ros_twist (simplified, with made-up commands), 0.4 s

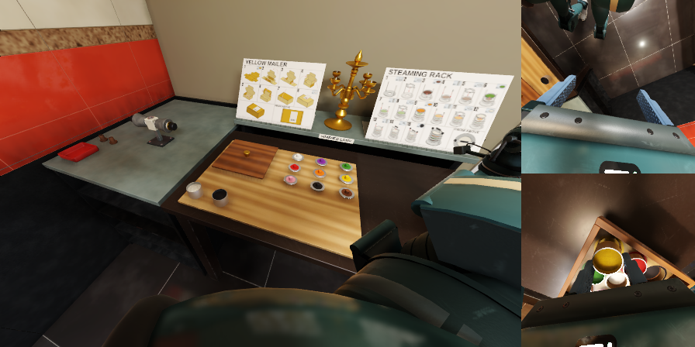R 91 -704 80, 0 1 -100, -3 -100 -1, 51. L 263 235 419, 0 0 -100, 0 100 0, 110. Base. Head -30 42. Camera 102 -42 486, 64 -37 -67, -50 -87 0

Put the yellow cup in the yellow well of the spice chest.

right_twist: {linear: {x: -0.001, y: -0.005, z: -0.017}, angular: {x: 0.00, y: 0.00, z: 0.00}}
right_gripper: {position: 0.041}
left_twist: {linear: {x: 0.000, y: 0.000, z: 0.000}, angular: {x: 0.00, y: 0.00, z: 0.00}}
left_gripper: {position: 0.110}
cmd_vel: {linear: {x: 0.000, y: 0.000}, angular: {z: 0.000}}
head: {pan: 0.00, tilt: 0.00}
